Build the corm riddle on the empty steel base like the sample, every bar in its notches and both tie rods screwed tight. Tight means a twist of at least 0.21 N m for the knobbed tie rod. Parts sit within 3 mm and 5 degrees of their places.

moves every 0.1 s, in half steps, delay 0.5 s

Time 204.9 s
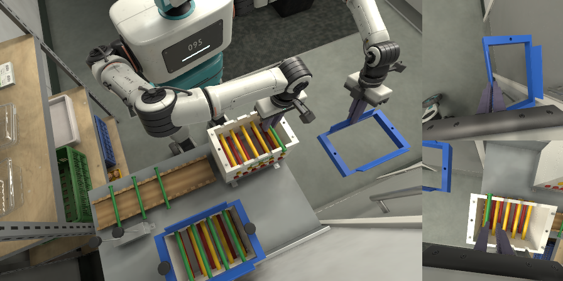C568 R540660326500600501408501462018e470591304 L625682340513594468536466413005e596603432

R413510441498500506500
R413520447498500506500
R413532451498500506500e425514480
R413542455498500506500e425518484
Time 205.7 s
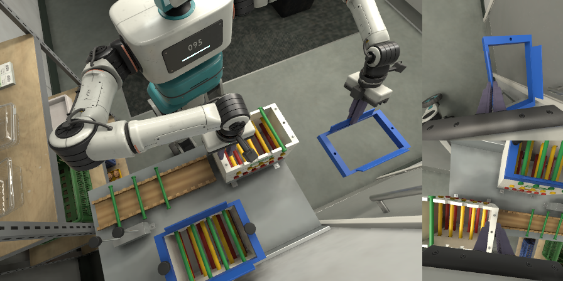C568 R499661299495600498408495462018e429590285 L625681340513594468536466413005e596603432

R426570472498500504500
R427572474498500504500
R427570482498500504500
R425570490498500504500
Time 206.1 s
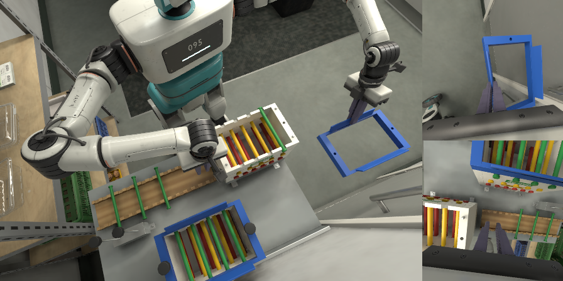C568 R481674291491600496408490462018e413596283 L625681340513594468536466413005e596603432

R422568498498500504500e443524515
R418564504498500504500
R424558508
R434554507498500502500
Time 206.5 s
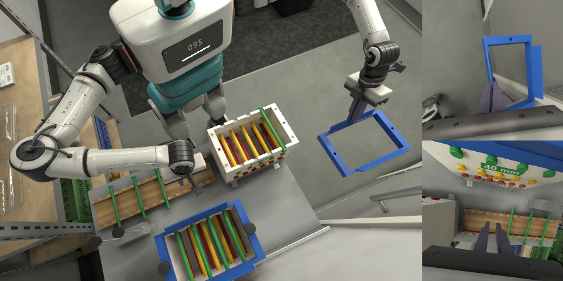C568 R465690285488599495408487462018e400605284 L625682340513594468536466413005e596603432

R456540504
R478526501
R490516501
R496508500
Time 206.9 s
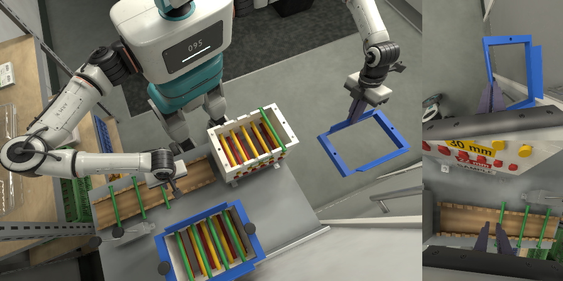C568 R447704286486599494409485462018e387611288 L625681340513594468536466413005e596604432

hold
R500502500
hold
hold
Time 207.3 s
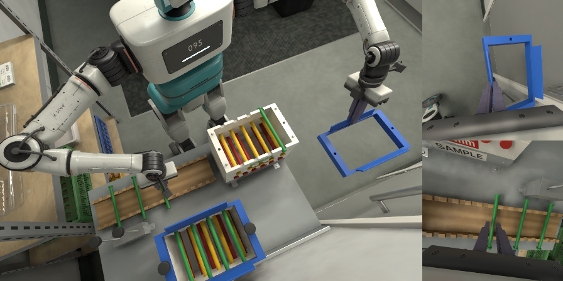C568 R441711286485599494409484462018e382614290 L625682340513594468536466413005e596604432

R494520496500500502500
R490540495e502522498 Le500498504
R492538496
R494526496
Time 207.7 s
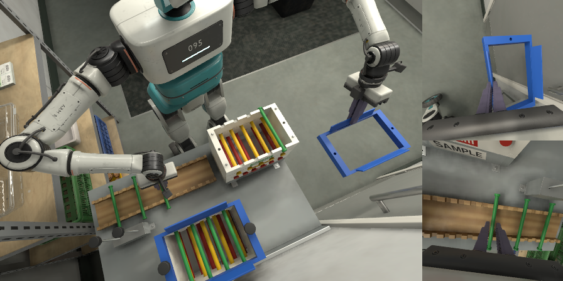C568 R441712286485599494409484462018e382614290 L625682340513594468536466413005e596604432

R498512498
hold
hold
R500500500500500500482
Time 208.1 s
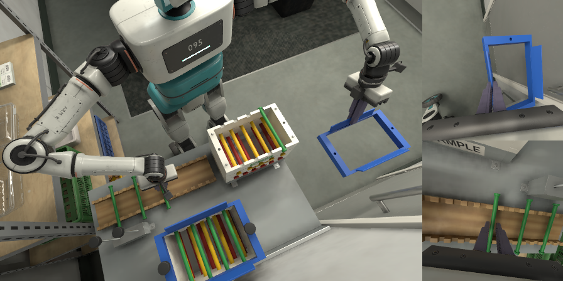C568 R439718286484598494409483462018e383617290 L625681340513594468536466413005e596603432

hold
hold
hold
hold
hold
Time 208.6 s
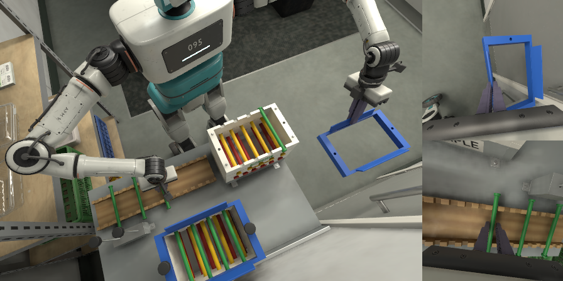C568 R439720285484598494409483462018e383618289 L625682340513594468536466413005e596604432

hold
R500468500
R502438502
R522432507500500498500
R545438510
R561436515502500500500
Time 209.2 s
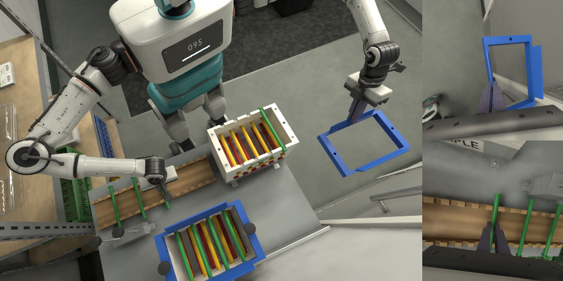C568 R439720285484598494409483462010e383618289 L625682340513594468536466413005e596603432

R569432520504500498500
R569428526504500498500
R568428530504500498500e559460483
R568428532504500496500
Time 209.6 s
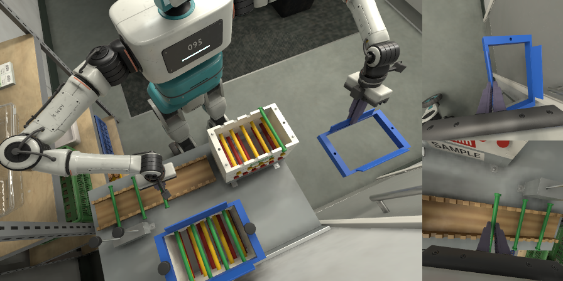C568 R442707286485599493409484462010e383614289 L625681340513594468536466413005e596603432

R568428532506500496500
R568430534506500496500
R568432536504500496500
R568432536504500496500
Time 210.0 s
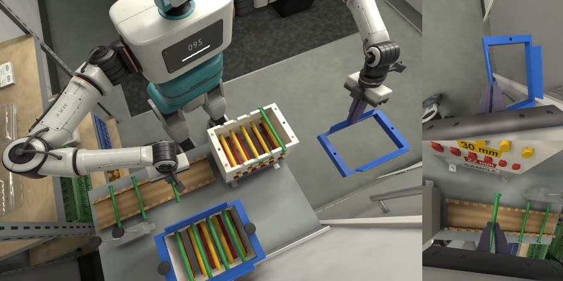C568 R458692291486599496409485462010e396607285 L625682340513594468536466413005e596604432

R570434538506500496500e564464503
R574440540506500496500e568464506
R576446542504500496500e571468510
R582456542504500496500e575476514
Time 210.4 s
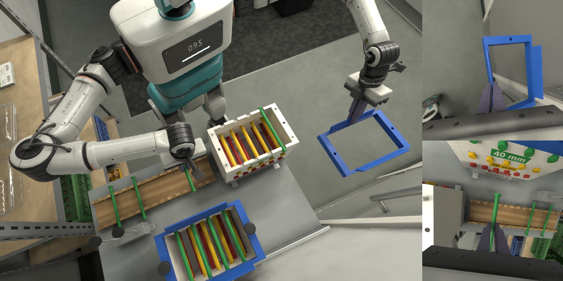C568 R473676299489599499408489461010e409599283 L625681340513594468536466413005e596604432

R588466539506500496500e581484518
R592478539504500496500e583486524
R596492537504500494500
R598506533
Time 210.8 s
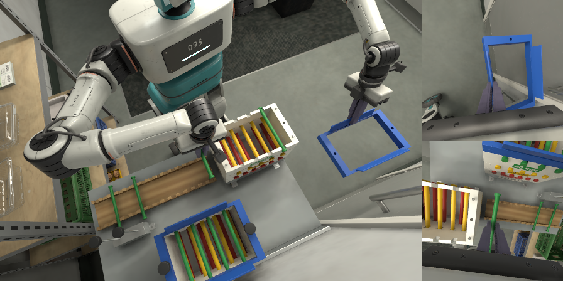C568 R489662307491600502408493461010e425591284 L625682340513594468536466413005e596603432

R596520527502500496500
R589528521502500496500
R577530516502500496500
R551526509
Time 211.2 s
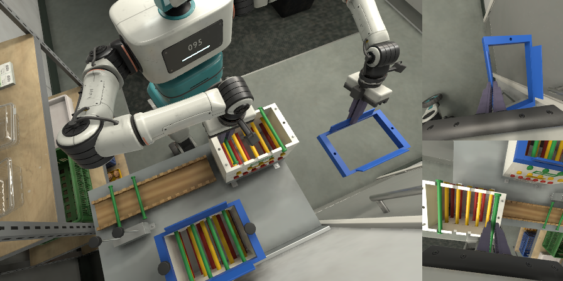C568 R509655316494600505408496461010e444589290 L625682340513594469536466413005e596604432

R524522503
R508514500
R502510498
R500506500502500498500
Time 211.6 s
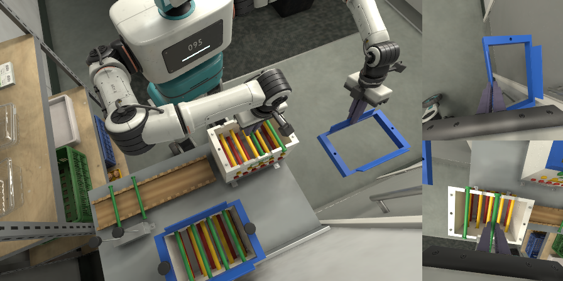C568 R530659322495600508408499461010e462593297 L625682340513594468536466413005e596604432

hold
hold
hold
R498516500
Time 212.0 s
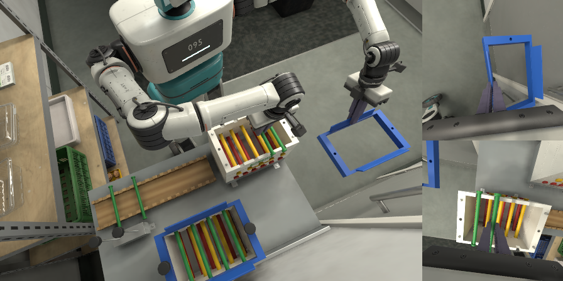C568 R535663323496600508408500461010e465595298 L625681340513594468536466413005e596604432

R498530498500502502500
R496526502498502500500
R498516506
R498510504494500498500
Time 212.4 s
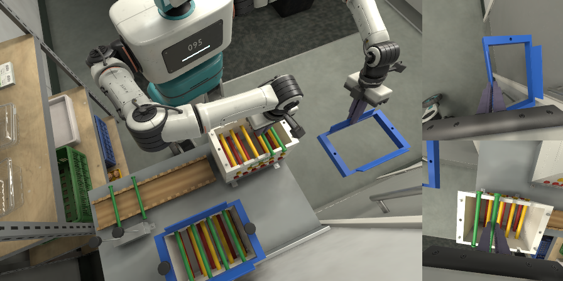C568 R535664323497600509408501461010e464596298 L625682340513594468536466413005e596604432

R498508500492500496500
R500508498492500494500e498486502
R500508498492500496510
R500504498494500498509
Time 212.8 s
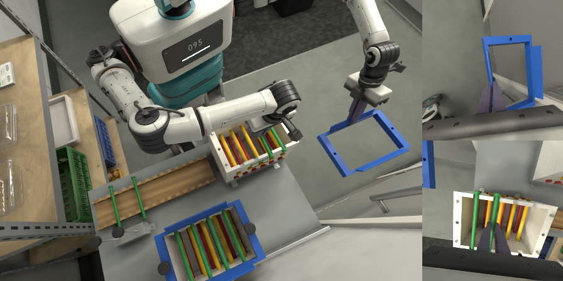C568 R535669324497600508408500462010e465598297 L625682340513594468536466413005e596604432

R498502500
hold
hold
hold
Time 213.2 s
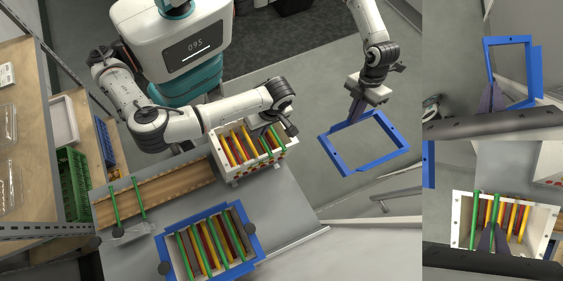C568 R535671324500600502408501462010e464596297 L625681340513594468536466413005e596603432

hold
hold
R500468500
R496442498
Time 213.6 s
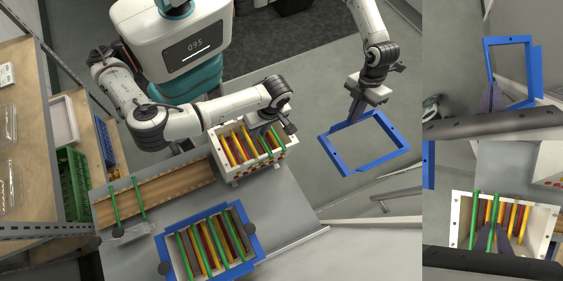C568 R535672324500600500408500462019e464596298 L625682340513594468536466413005e596604432

R479446491500500502500
R457466482
R432478468498500504500
R412484457496500506500
R403490453498500506500
R401496451498500506500e414492470
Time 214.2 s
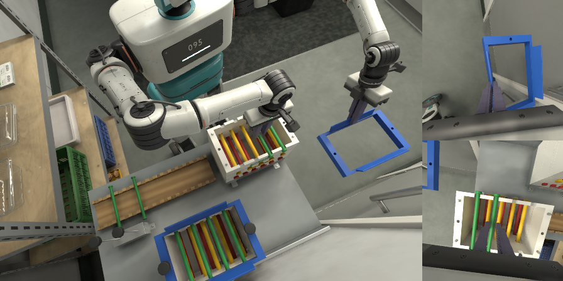C568 R534664323500600500408500462019e462592297 L625682340513594468536466413005e596604432

R401504451496500508500
R401510455497500510500
R402520459497500510500
R402530465497500510500
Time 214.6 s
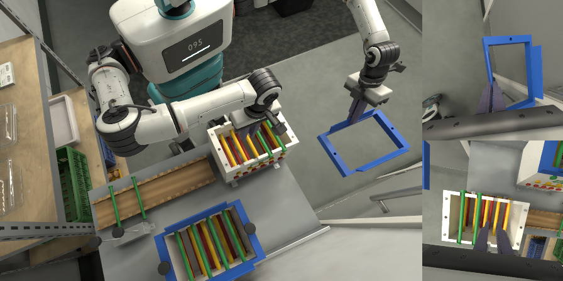C568 R518659315497600499408497462019e446589290 L625682340513594468536466413005e596604432

R402542471497500510500e425518492
R407550475497500510500e430518496
R411556477497500510500
R413560479497500510500
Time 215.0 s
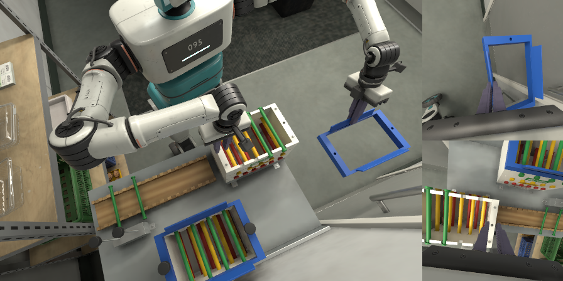C568 R496660305492600496408491462019e427590285 L625682340513594468536466413005e596604432

R413562479495500510500
R415562476495500510500
R417562474496500508500
R416560472496500508500e439530515
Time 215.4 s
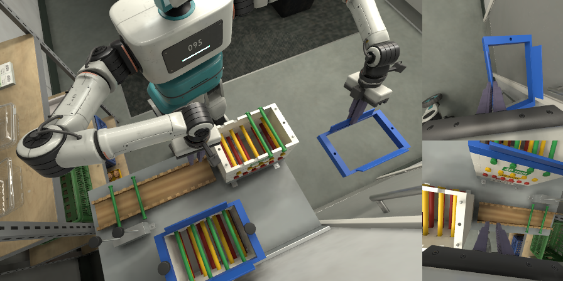C568 R477669299486599494409485462019e414594284 L625682340513594468536466413005e596604432

R416560472496500508500e441528519
R416560470496500508500e437530523
R416558466496500506500e441528527
R420556462496500506500e441534529
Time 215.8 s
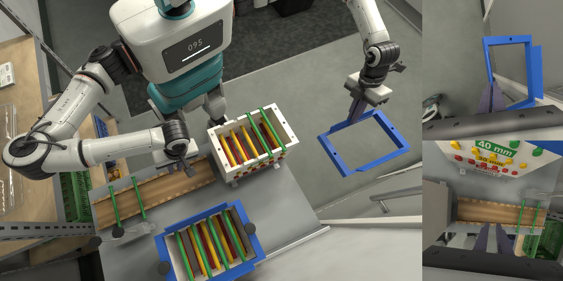C568 R455684294478597491410477463019e396604285 L625682340513594468536466413005e596604432

R424550458496500506500e442536533
R430542460e456528532
R452528470498500504500
R473520485
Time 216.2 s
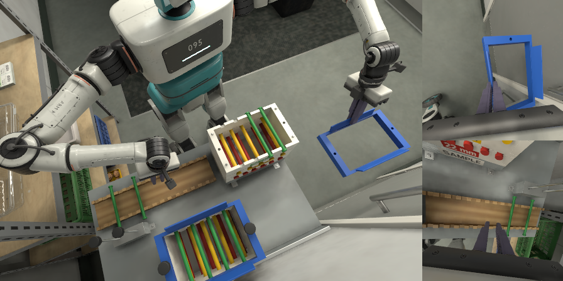C568 R436698287473596489412471463019e382610291 L625682340513594468536466413005e596603432

R490514493
R496508496
R498504500
hold
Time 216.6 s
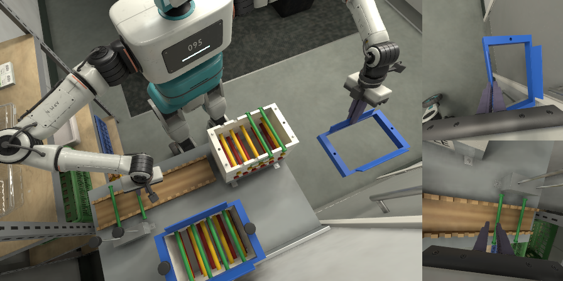C568 R420709278469594488413467464019e372616297 L625682340513594468536466413005e596604432

hold
hold
hold
R492522496
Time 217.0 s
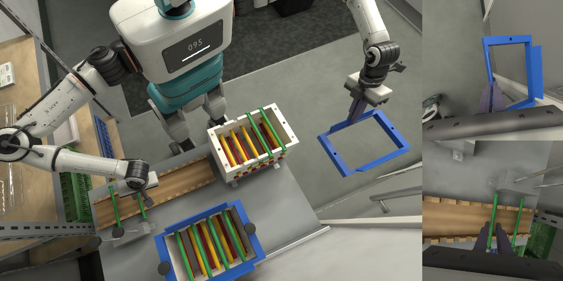C568 R418711277469594487413466464019e372616297 L625682340513594468536466413005e596604432

R484544493e500516502
R486540493e502520502
R492522496e502510500
R496510500
hold
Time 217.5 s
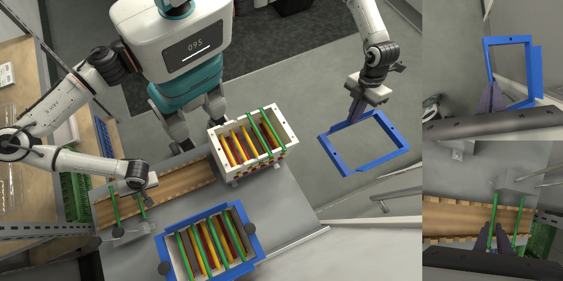C568 R417713277468594487413466464019e372617297 L625682340513594468536466413005e596604432

hold
R500500500500500500481
hold
hold
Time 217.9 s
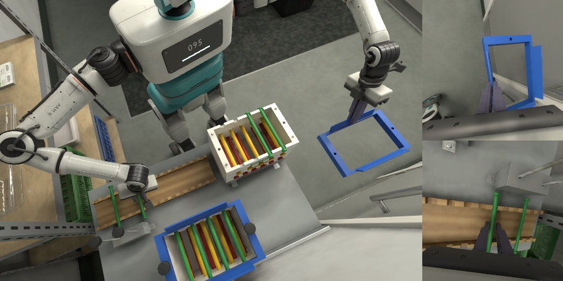C568 R415719276468594487413466464019e372619297 L625681340513594468536466413005e596604432

hold
hold
hold
R500470500
R504442502
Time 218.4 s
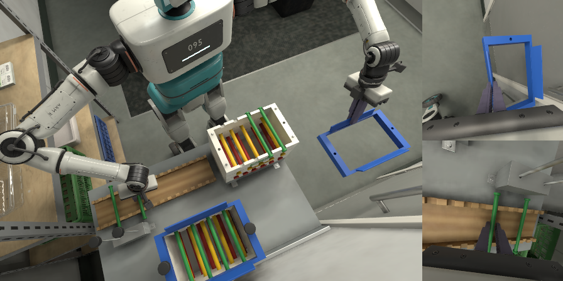C568 R415720276468594487413466464011e372619297 L625682340513594468536466413005e596604432

R521444517500500498500
R544458534502500498500
R565466547504500498500
R581464554504502496500
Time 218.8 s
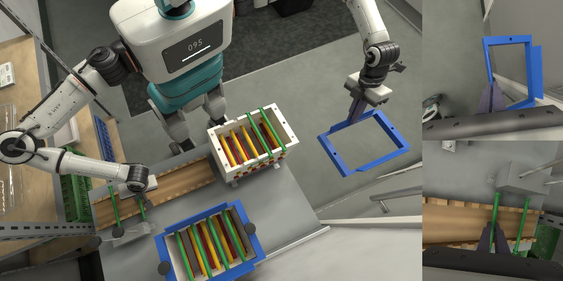C568 R415717276469594487413466464010e371619298 L625682340513594468536466413005e596604432

R585452548506502494500
R584440538506500494500e562470465
R584436530506500494500
R583436526506500492500
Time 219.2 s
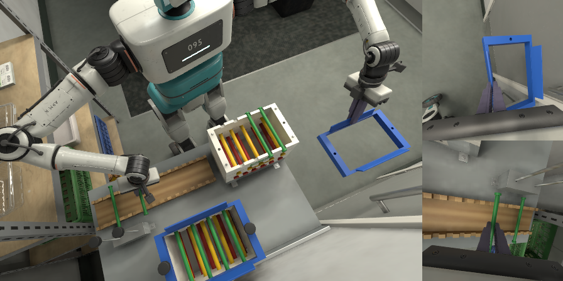C568 R424706282470595488413468463010e374617295 L625682340513594468536466413005e596604432

R585436526508500492500
R585434524508502492500
R587436523508502492500
R587436521505500490500
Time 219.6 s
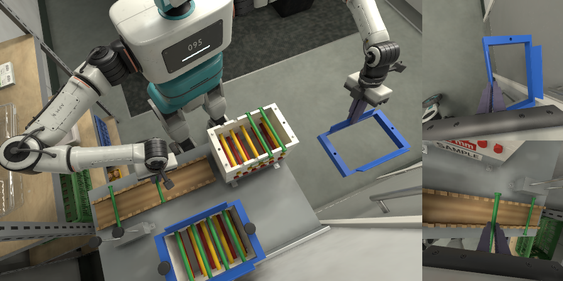C568 R443694291474596491411473463010e388611287 L625681340513594468536466413005e596603432

R587438519505500490500e566462497
R589440519507500490500
R593442521508500492500
R593446521506500492500
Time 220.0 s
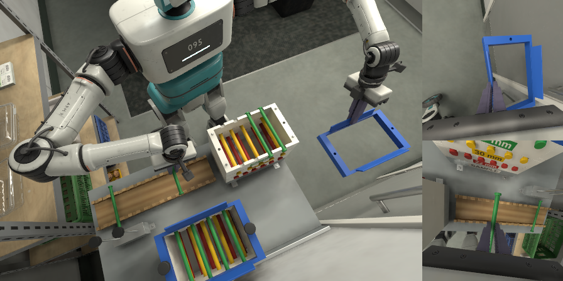C568 R463679297480598497409480462010e403605283 L625682340513594468536466413005e596603432

R595454525504500492500
R598464533504500492500
R596482543506500492500e583490518
R595498551506500492500e581494522
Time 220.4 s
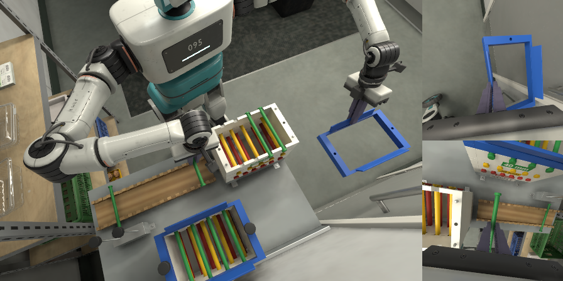C568 R483666301487599502408488462010e419598282 L625682340513594468536466413005e596604432

R587514551504500492500e579504524
R577526546e567512522
R554526529502502496500
R531520512502502496500
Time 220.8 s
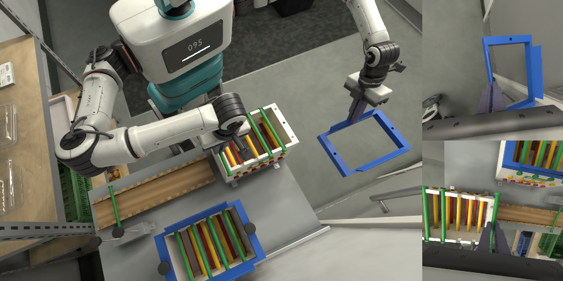C568 R505658309492600505408495461010e437595285 L625681340513594468536466413005e596604432

R512514503
R504508502
R500504500
hold
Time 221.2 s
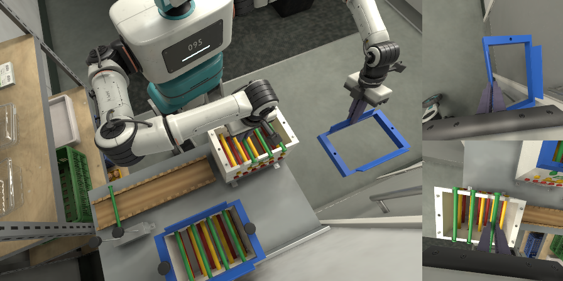C568 R521662318495600507408498462010e453596290 L625682340513594468536466413005e596603432

hold
hold
R496516500
R494530500
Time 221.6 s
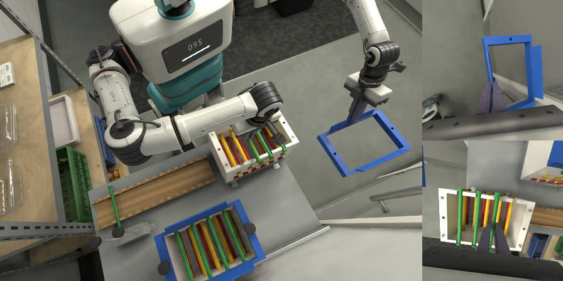C568 R523664319496600508407500462010e454597291 L625682340513594468536466413005e596604432

R496526502
R498514504500500498500
R496510504496500498500
R498510500492500496500
R498510498490500497500
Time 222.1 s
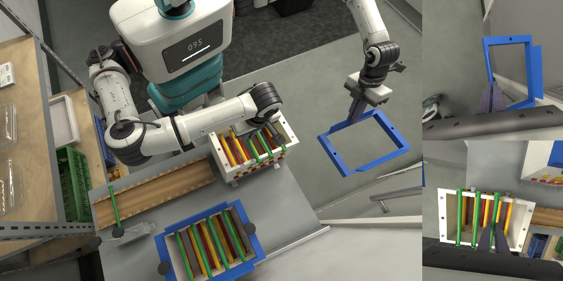C568 R523667319496600508408499462010e453599290 L625682340513594468536466413005e596604432

R500508496492502496510
R498506496494500498508
R498502498
hold
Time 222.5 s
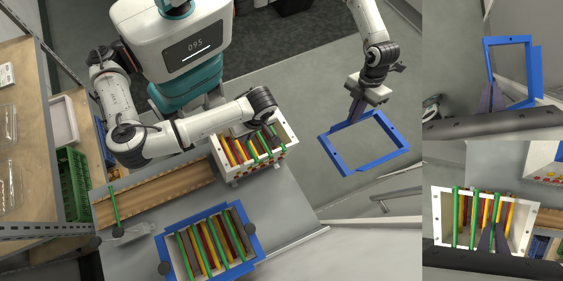C568 R522670319498600505408500461010e453600290 L625682340513594468536466413005e596604432

hold
hold
hold
hold
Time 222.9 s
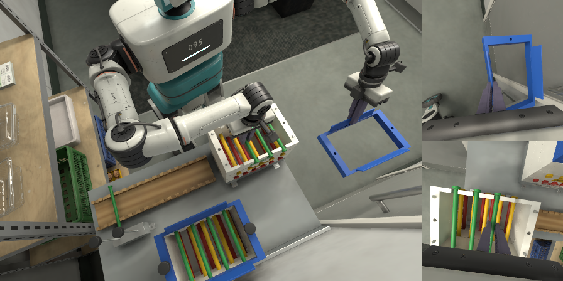C568 R523672319500600501408500462010e453599290 L625682340513594468536466413005e596604432

R500468500
R496440498
R478444491
R455464482500500502500
R430476470e437484481
R414480459498500502500
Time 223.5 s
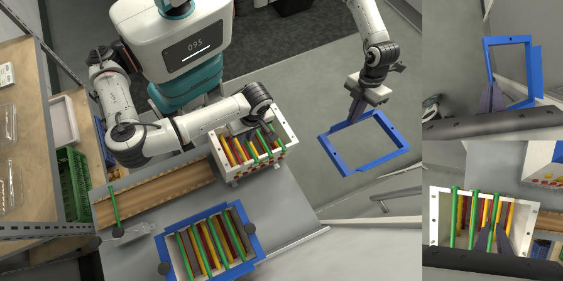C568 R522671319500600500408500462018e453598290 L625682340513594468536466413005e596604432

R405494453498500504500
R405508451
R407526455500500504500
R408538461498500506500e409522491
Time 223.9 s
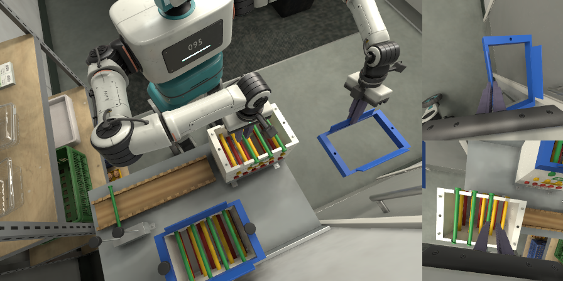C568 R515660316500600500408500462018e443593287 L625682340513594468536466413005e596604432

R408548467e416524498
R412552471498500504500e416530502
R413558475498500506500e420534506
R413558477498500506500e421536512
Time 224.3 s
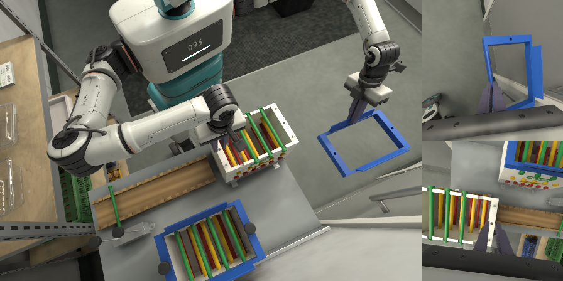C568 R495660305498600499408498462018e422596283 L625682340513594468536466413005e596604432

R413558477498500504500e417532520
R413556475498500504500
R411554475496500506500
R410552473496500506500
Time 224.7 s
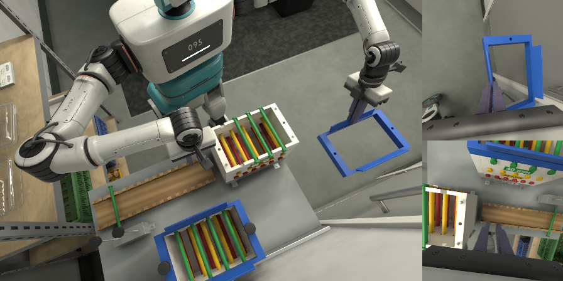C568 R475671298495600498408495462018e402603283 L625681340513594468536466413005e596603432

R410548469
R408544467498500504500
R406540465498500506500
R408536463
